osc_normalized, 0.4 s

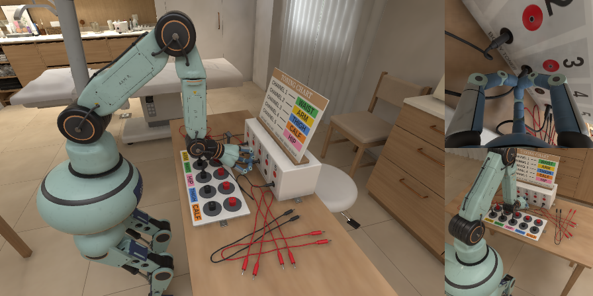R 504 -37 41, 85 0 -53, 27 -87 42, 1, tips 0 -10 132, 5 3 129, -9 5 132. Base. Camera 232 -704 612, 18 80 -57, 97 -24 -2

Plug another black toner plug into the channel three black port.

[0.032, -0.002, -0.006, 0.000, 0.000, 0.000, 0.90, 0.000, 0.010, -0.013, -0.014, -0.009, -0.019, 0.010, -0.008, -0.020, 0.000, 0.000, 0.000]
